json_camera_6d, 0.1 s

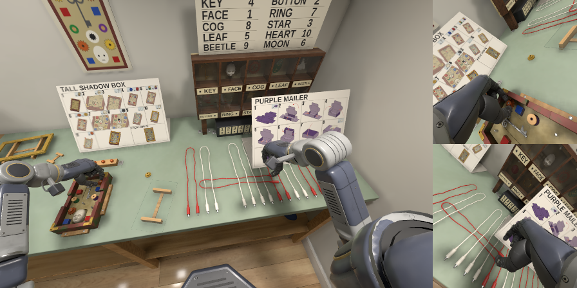R 181 77 575, 0 68 74, -31 -70 64, 24, tips 15 19 124, 15 74 125, 7 43 74, -10 40 66, -21 39 59. L -462 141 655, 3 63 78, -44 70 -55, 5, tips 15 -32 124, 16 -60 125, 7 -44 66, -10 -42 59, -22 -41 53. Base. Camera 619, 0 -68 -74
{"right": {"position": [0.181, 0.077, 0.575], "rotation": [-0.952, 0.227, -0.205, -0.306, -0.701, 0.644], "gripper": 0.024, "thumb": [0.015, 0.019, 0.124], "index": [0.015, 0.074, 0.125], "middle": [0.007, 0.043, 0.074], "ring": [-0.010, 0.040, 0.066], "little": [-0.021, 0.039, 0.059]}, "left": {"position": [-0.462, 0.141, 0.655], "rotation": [0.896, 0.325, -0.303, -0.443, 0.705, -0.554], "gripper": 0.005, "thumb": [0.015, -0.032, 0.124], "index": [0.016, -0.060, 0.125], "middle": [0.007, -0.044, 0.066], "ring": [-0.010, -0.042, 0.059], "little": [-0.022, -0.041, 0.053]}, "base": [0.000, 0.000, 0.000]}

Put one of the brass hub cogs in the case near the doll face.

{"right": {"position": [0.181, 0.077, 0.575], "rotation": [-0.952, 0.227, -0.205, -0.306, -0.701, 0.644], "gripper": 0.024, "thumb": [0.015, 0.020, 0.124], "index": [0.015, 0.073, 0.125], "middle": [0.007, 0.043, 0.074], "ring": [-0.010, 0.040, 0.066], "little": [-0.021, 0.039, 0.059]}, "left": {"position": [-0.463, 0.141, 0.654], "rotation": [0.896, 0.325, -0.303, -0.443, 0.704, -0.554], "gripper": 0.007, "thumb": [0.015, -0.031, 0.124], "index": [0.015, -0.062, 0.124], "middle": [0.007, -0.044, 0.069], "ring": [-0.010, -0.042, 0.061], "little": [-0.022, -0.041, 0.055]}, "base": [0.000, 0.000, 0.000]}
